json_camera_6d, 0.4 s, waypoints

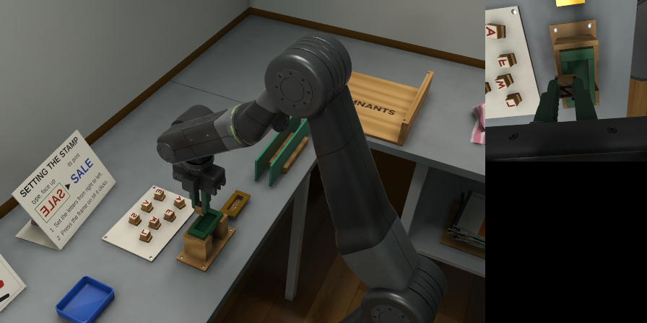R -97 100 1238, -1 76 65, 87 33 -37, 17. Base. Camera 995, 1 -77 -64
{"arm": {"position": [-0.097, 0.100, 1.238], "rotation": [0.496, -0.558, 0.665, 0.868, 0.327, -0.373], "gripper": 0.017}, "base": [0.000, 0.000, 0.000]}

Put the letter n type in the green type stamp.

{"arm": {"position": [-0.076, 0.110, 1.243], "rotation": [0.481, -0.566, 0.669, 0.877, 0.312, -0.366], "gripper": 0.000}, "base": [0.000, 0.000, 0.000]}
